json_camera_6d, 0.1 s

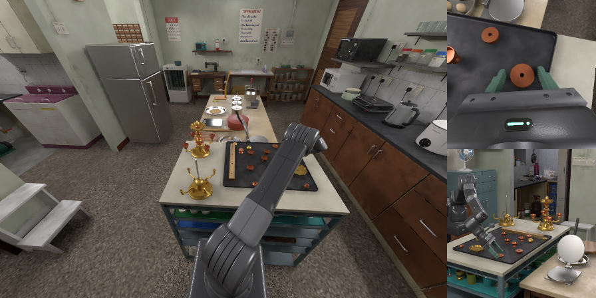R 477 26 1036, -19 19 96, 96 -17 22, 69. Base. Camera 679, 0 -79 -61
{"arm": {"position": [0.477, 0.026, 1.036], "rotation": [-0.205, -0.967, 0.151, 0.960, -0.169, 0.221], "gripper": 0.069}, "base": [0.000, 0.000, 0.000]}

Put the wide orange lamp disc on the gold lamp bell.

{"arm": {"position": [0.477, 0.026, 1.036], "rotation": [-0.208, -0.966, 0.152, 0.961, -0.173, 0.218], "gripper": 0.069}, "base": [0.000, 0.000, 0.000]}
